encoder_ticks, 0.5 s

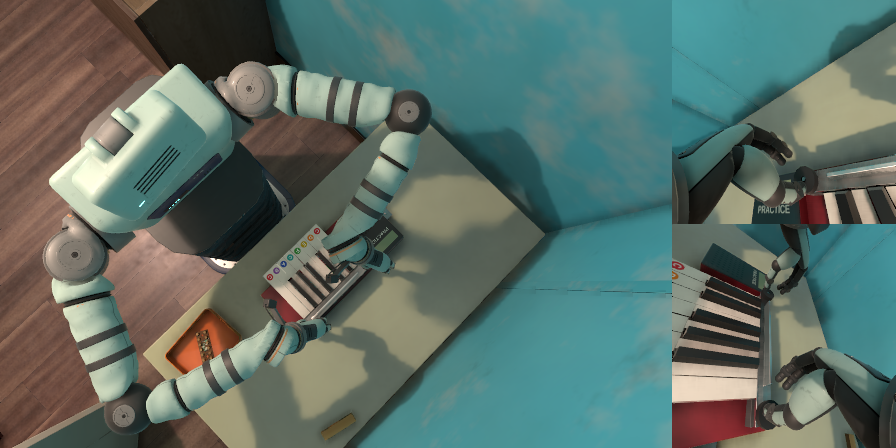R joints 88 48 -74 104 92 -71 49, 513 -34 77, -12 -13 -98, 63 75 -18, 29, tips 13 20 104, 20 61 105, 5 61 105. L joints 96 61 -89 118 88 -102 145, 519 178 79, -7 -4 -100, -87 -49 8, 33, tips 14 -17 104, 20 -62 105, 5 -62 106. Torso joints 165. Base. Camera 477 70 1208, -8 10 -99, 71 71 1
3054,2595,1202,3233,3094,1237,2600,29,13,20,104,20,61,105,5,61,105,3140,2746,1035,3394,3049,890,3700,33,14,-17,104,20,-62,105,5,-62,106,165,0,0,2048

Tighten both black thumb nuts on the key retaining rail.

2988,2629,1266,3219,3190,1310,2253,34,13,16,104,20,63,106,5,63,105,3131,2710,1003,3422,2996,846,3795,34,13,-16,104,20,-63,105,5,-62,106,165,0,0,2048
